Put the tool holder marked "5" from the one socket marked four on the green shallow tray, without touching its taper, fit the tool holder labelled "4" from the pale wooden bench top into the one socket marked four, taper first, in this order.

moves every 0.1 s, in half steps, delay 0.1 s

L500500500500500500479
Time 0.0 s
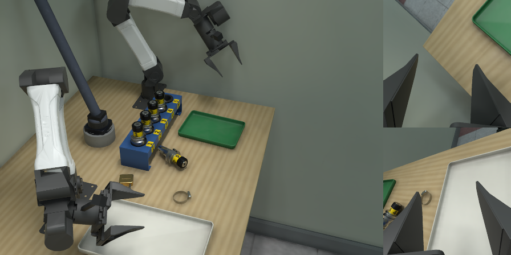C537 R477681412590538521505540408075 L540671564553575461415546474075

L489496492500504502500
L468490482497514504500
L446486468497522508500
L427482458494530511500
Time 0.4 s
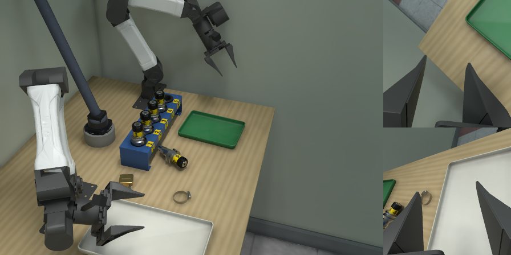C537 R477681412590538521505540408075 L536672562549577458413543477054

L416480452492534513500
L408480451490536515500
L400480452488538516500
L397484456488538516500
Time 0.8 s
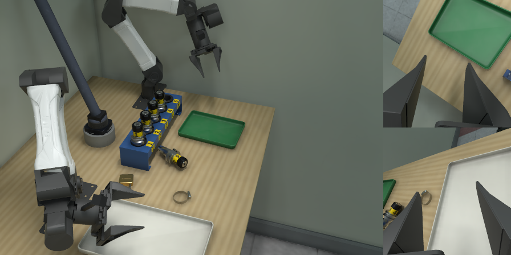C537 R477681412590538521505540408075 L520669553530578445406532495054

L398486460488538516500
L402486461486536514500
L406492465484536514500
L408498467484536514500
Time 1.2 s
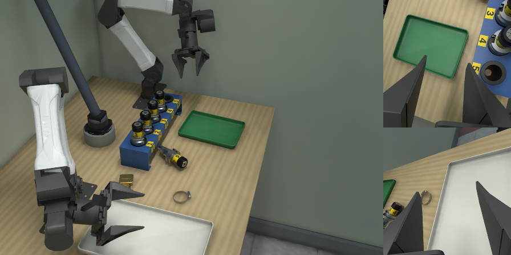C537 R477681412590538521505540408075 L501667546507575434404523516054

L415506472486534514500
L419508475486532512500
L430510480488528511500
L446510485489524507500
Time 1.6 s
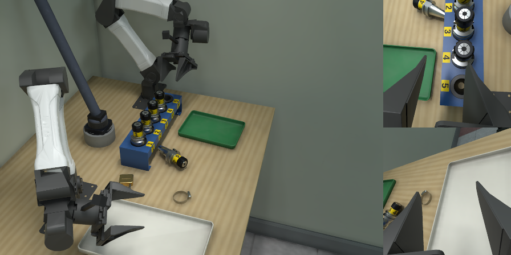C537 R477681412590538521505540408075 L485668541485569429408517536054

L465508491491516505500
hold
hold
L496500497
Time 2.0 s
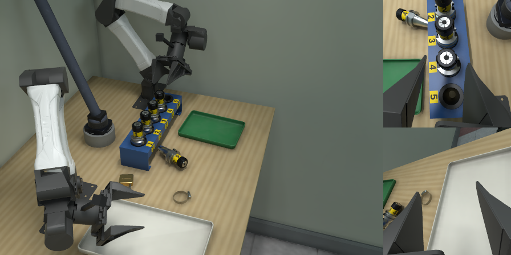C537 R477681412590538521505540408075 L480669539477566428411516543054

L497502495501500508500
L499504494502498518500
L499510490503498525500
L500516488504498527500
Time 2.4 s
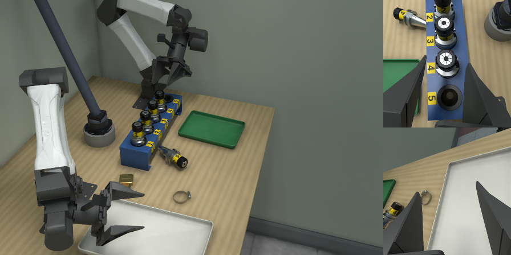C537 R477681412590538521505540408075 L480670539474565429410510542054

L496524485504498527500
L494530483503498523500
L490534483502498516500
L492532485503498510500
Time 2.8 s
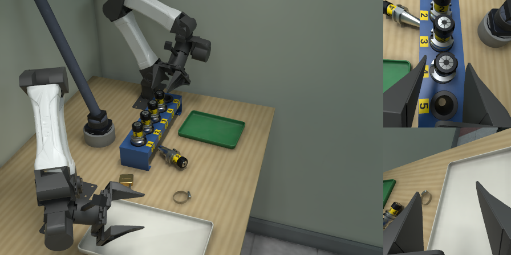C537 R477681412590538521505540408075 L480675536464562430409495542054

L492526487501500506500
L493518491500500502500
hold
L496504497
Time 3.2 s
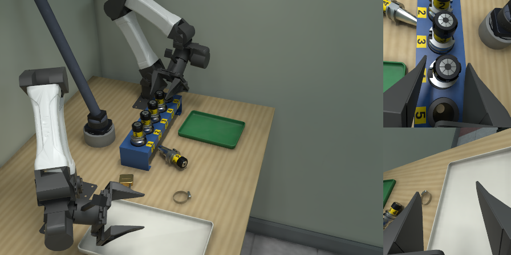C537 R477681412590538521505540408075 L479679534463562431409492541054

hold
hold
L496500499498500502460
L496500499498500502460
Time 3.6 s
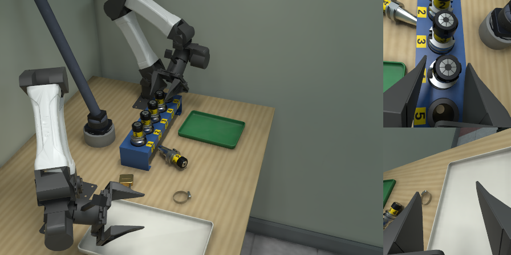C537 R477681412590538521505540408075 L479679534463562431409492541054

L496500497498500502460
L496500499500500500467
hold
L496500499498502500500
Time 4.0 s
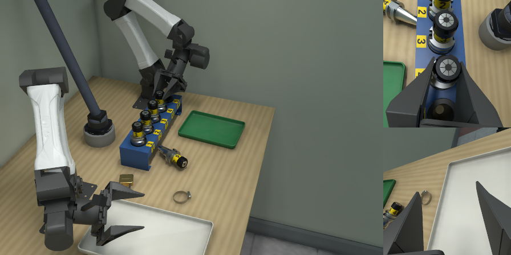C537 R477681412590538521505540408075 L479679534463562431409492541033

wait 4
L499484496494500499500
L499468494490500499500
L499444490484500498500
L500420488480500497500
L498400488476500495500
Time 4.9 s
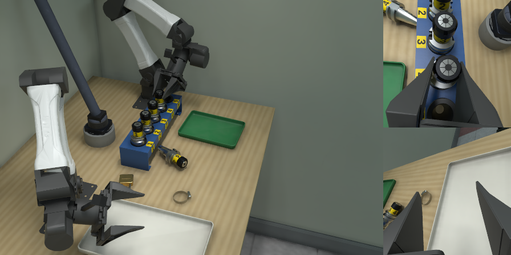C537 R477681412590538521505540408075 L478678534463562431409492541033

L498390488475502491500
L498396488476504485500
L502410486477508479500
L508432487475514472500
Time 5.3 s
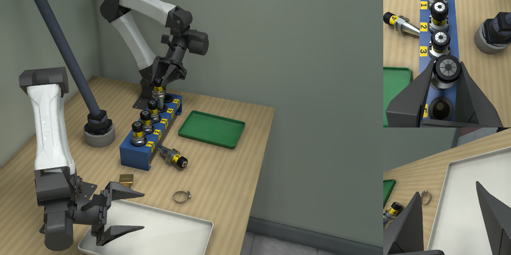C537 R477681412590538521505540408075 L478666534466562429409499542033

L514450486476518468500
L518462486479520465500
L520468487479522463500
L520470485477522461500
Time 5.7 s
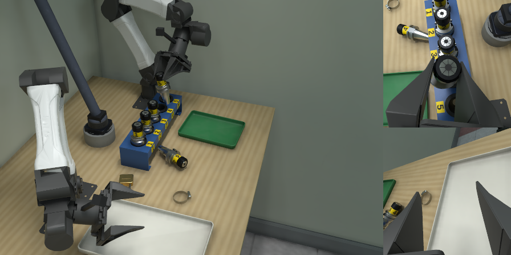C537 R477681412590538521505540408075 L480662534471566431416517551033

L518472484477522461500
L520474487479524459500
L522476487479524459500
L524480485479526459500
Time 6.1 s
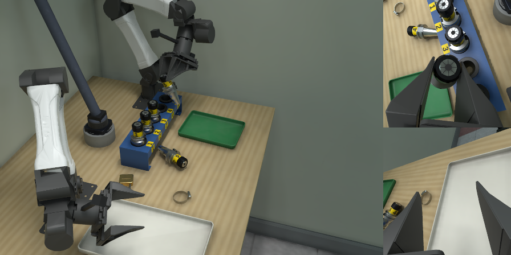C537 R477681412590538521505540408075 L483664534477570433431536562033

L522482485479526459500
L524484485481526461500
L526486485481526459500
L528490486483526459500
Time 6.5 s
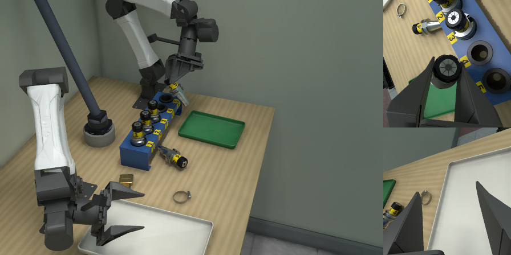C537 R477681412590538521505540408075 L487667535483574435451551571033

L526494485483526459500
L528496484483526461500
L528498484483528461500
L528500484485528462500
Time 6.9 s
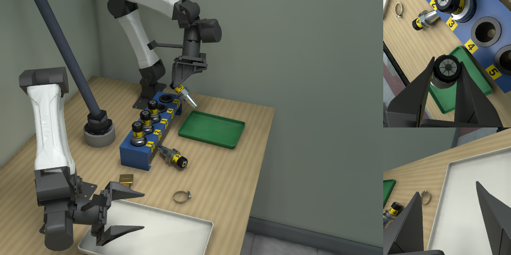C537 R477681412590538521505540408075 L491671535489577437476559577033

L528502486485528460500
L530502484485528460500
L532502484485528460500
L537502483486528458500
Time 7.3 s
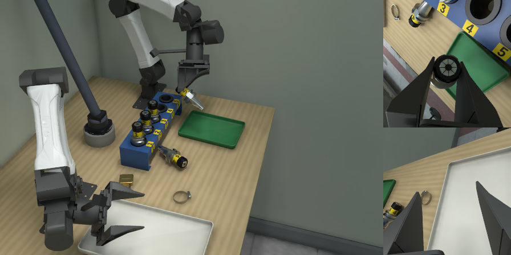C537 R477681412590538521505540408075 L496676536496579438502562579033

L539502483486528458500
L539502481488528458500
L541500481488528458500
L543500480488530456500
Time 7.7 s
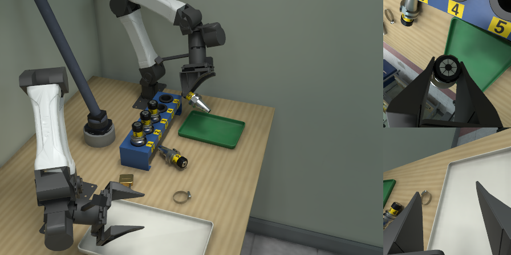C537 R477681412590538521505540408075 L501681537502579439528558577033

L545498478488528456500
L548498476486528454500
L548496476486528454500
L550492476488530452500
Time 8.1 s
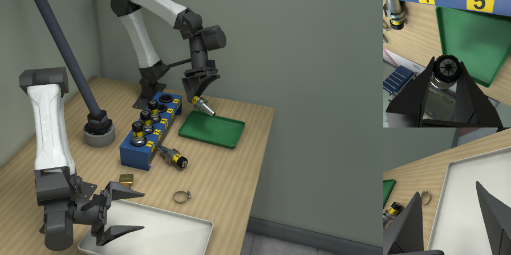C537 R477681412590538521505540408075 L506686538509579440552548571033

L552488475488530452500
L554486473487528450500
L554486471486526452500
L550480471486526454500
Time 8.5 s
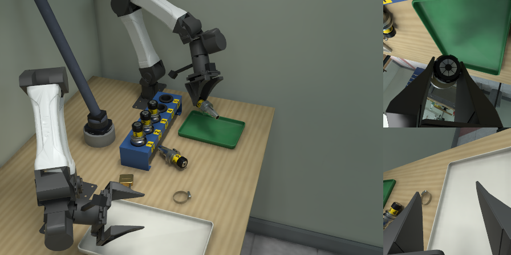C537 R477681412590538521505540408075 L511690538515578439572533561033

L550474471486524454500
L548470470486522456500
L546468470486520458500
L547464468485518460500
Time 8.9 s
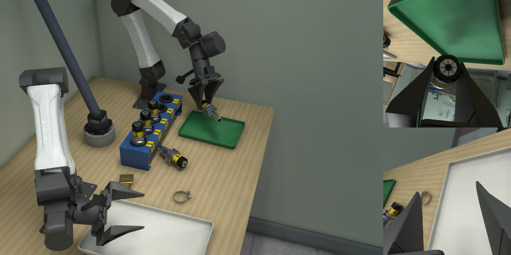C537 R477681412590538521505540408075 L516694538520576438584519550033

L549462468485518460500
L547458468483516461500
L545456468483512465500
L539456469484510472500
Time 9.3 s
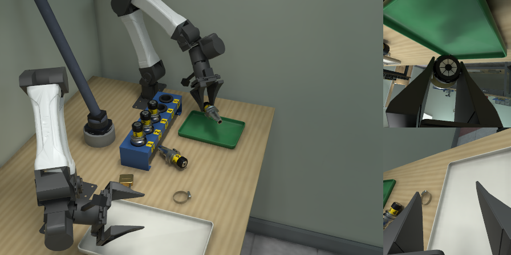C537 R477681412590538521505540408075 L518695538523574437590508543033

hold
L535452468483506476500
hold
L534456470483504477500
L532470470484504482500
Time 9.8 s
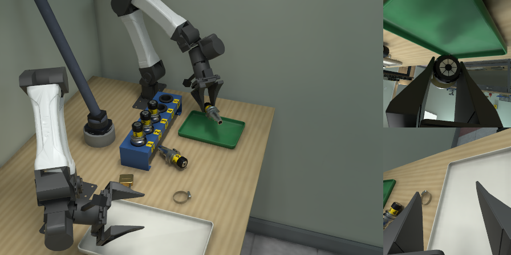C537 R477681412590538521505540408075 L519696538524573436591506541033

L528484470488504484500
L530500472490502486500
L530506474492502487500
L530506476492500487500
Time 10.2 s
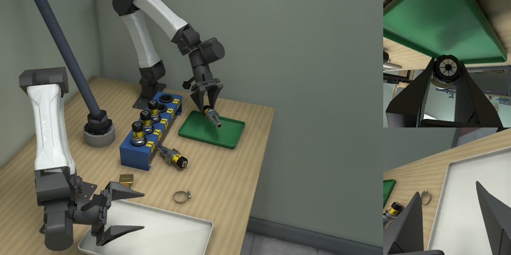C537 R477681412590538521505540408075 L518700538522575438591507541033

L530500474490502486500
L525498479491502489500
L518496484493502491500
L514496488495500491500
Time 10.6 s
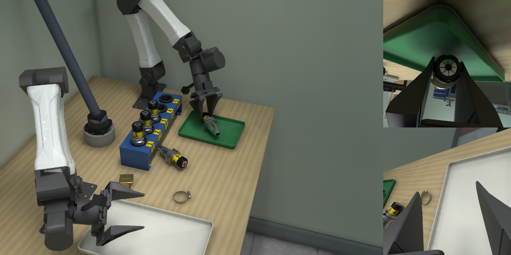C537 R477681412590538521505540408075 L517707539520579442590508542033

L511502491497500494500
L509502493497500495500
hold
hold
L507502491497500495521
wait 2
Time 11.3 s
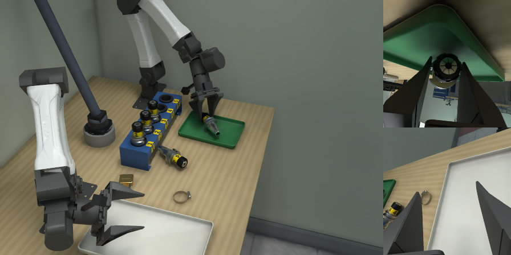C537 R477681412590538521505540408075 L518707539521578442590507543050

hold
L500494502
L497476510
L494452517
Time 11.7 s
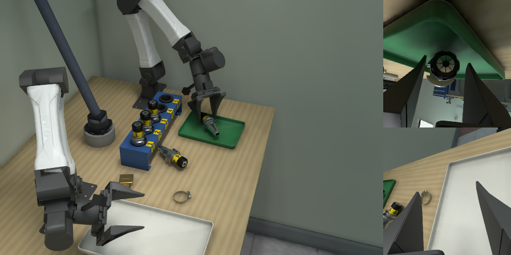C537 R477681412590538521505540408075 L518707539522578441590507543054

L496430528
L503416537495494495500
L508408547493488495500
L513410550491484495500
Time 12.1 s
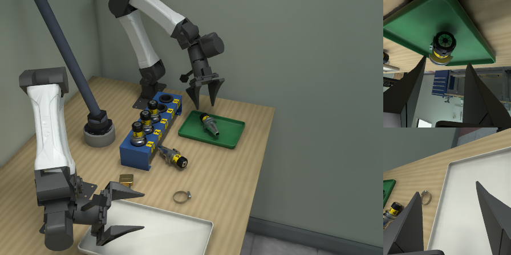C537 R477681412590538521505540408075 L517695545524578441589507545054

L516420549491484493500
L514442534493486493500
L508468517
hold
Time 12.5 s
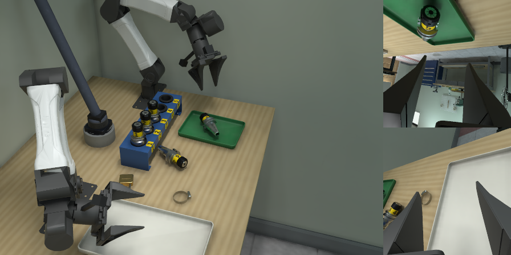C537 R477681412590538521505540408075 L520682554533574441584506554054

hold
hold
R507500509496492501475
R512500518490484501500
R519502527484474502500
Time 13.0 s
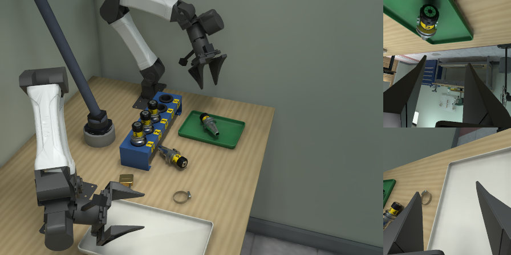C537 R477681412590538522506539408071 L520682554533574441584506554054

R520502533480470501500
R521502539478466501500
R520504543478464501500
R520506543478464501500
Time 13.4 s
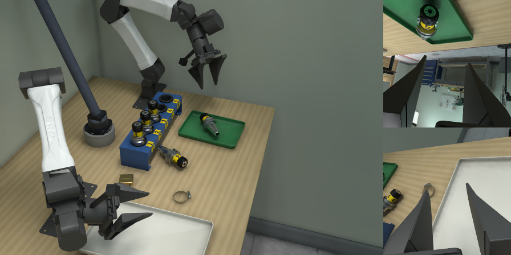C537 R481682419585541533523528407050 L520682554533574441584506554054

R520506543478464501500
R518504543478462501500
R519504541478462501500
R517506541478462499500
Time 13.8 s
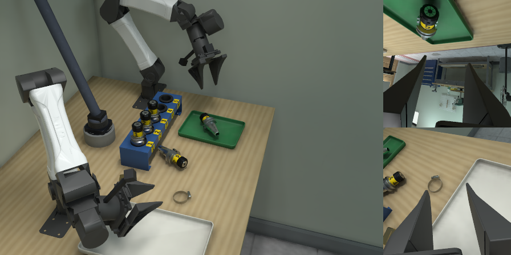C537 R485682427575546547545515412050 L520682554533574441584506554054

R516508543478462499500
R515508540478462499500
R513506538478464499500
R513506538478462499500
